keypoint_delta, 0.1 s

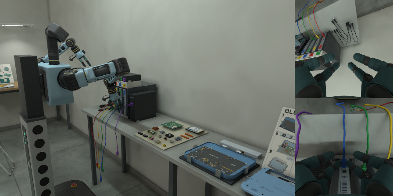R -226 480 1614, 18 97 14, -61 0 79, 36, tips 19 -26 111, 19 26 111, -19 12 130, -19 -12 130. L -496 188 1903, 50 85 16, -31 0 95, 37, tips 19 26 111, 19 -26 111, -19 -19 131, -19 18 131. Base. Camera 1324, 0 24 97, 100 1 0

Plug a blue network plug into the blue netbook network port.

R512498508494502492487502498t500500500i500500500m500480490r500520490 L500500500502500496499500504t500500500i500500500m500500500r500500500 B500500500
